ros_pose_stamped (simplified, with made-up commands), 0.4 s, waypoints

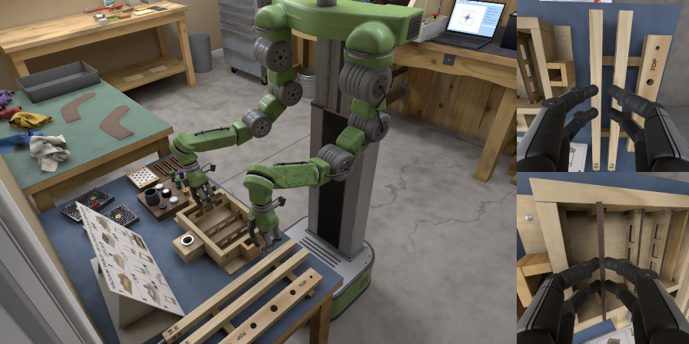R 462 -193 740, -1 37 -93, 2 93 37, 0, tips 18 -9 146, 18 7 146, -18 8 146, -18 -8 146. L 479 167 819, 0 0 -100, 1 100 0, 12, tips 18 14 147, 18 -14 146, -18 -14 146, -18 14 146. Base. Camera 960 762 1663, -50 -63 -60, -75 66 -6
right_pose: {position: {x: 0.4617, y: -0.1933, z: 0.7403}, orientation: {x: -0.008, y: -0.982, z: -0.190, w: 0.005}}
right_gripper: {position: 0.0001}
right_thumb: {thumb_x: 0.0183, thumb_y: -0.0087, thumb_z: 0.1455}
right_index: {index_x: 0.0184, index_y: 0.0073, index_z: 0.1455}
right_middle: {middle_x: -0.0184, middle_y: 0.0077, middle_z: 0.1457}
right_ring: {ring_x: -0.0184, ring_y: -0.0082, ring_z: 0.1462}
left_pose: {position: {x: 0.4786, y: 0.1669, z: 0.8188}, orientation: {x: -0.003, y: -1.000, z: 0.000, w: 0.000}}
left_gripper: {position: 0.0125}
left_thumb: {thumb_x: 0.0184, thumb_y: 0.0144, thumb_z: 0.1468}
left_index: {index_x: 0.0184, index_y: -0.0141, index_z: 0.1465}
left_middle: {middle_x: -0.0184, middle_y: -0.0141, middle_z: 0.1465}
left_ring: {ring_x: -0.0184, ring_y: 0.0141, ring_z: 0.1465}
base: {forward: 0.0000, left: 0.0000, turn_left: 0.000}

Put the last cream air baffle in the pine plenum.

right_pose: {position: {x: 0.4613, y: -0.1971, z: 0.7378}, orientation: {x: -0.003, y: -0.982, z: -0.189, w: 0.006}}
right_gripper: {position: 0.0000}
right_thumb: {thumb_x: 0.0184, thumb_y: 0.0075, thumb_z: 0.1371}
right_index: {index_x: 0.0184, index_y: -0.0141, index_z: 0.1341}
right_middle: {middle_x: -0.0184, middle_y: -0.0161, middle_z: 0.1328}
right_ring: {ring_x: -0.0184, ring_y: 0.0174, ring_z: 0.1315}
left_pose: {position: {x: 0.4784, y: 0.1671, z: 0.8189}, orientation: {x: -0.002, y: -1.000, z: -0.001, w: 0.001}}
left_gripper: {position: 0.0137}
left_index: {index_x: 0.0184, index_y: -0.0139, index_z: 0.1461}
left_middle: {middle_x: -0.0184, middle_y: -0.0139, middle_z: 0.1461}
left_ring: {ring_x: -0.0184, ring_y: 0.0139, ring_z: 0.1461}
base: {forward: 0.0000, left: 0.0003, turn_left: 0.000}
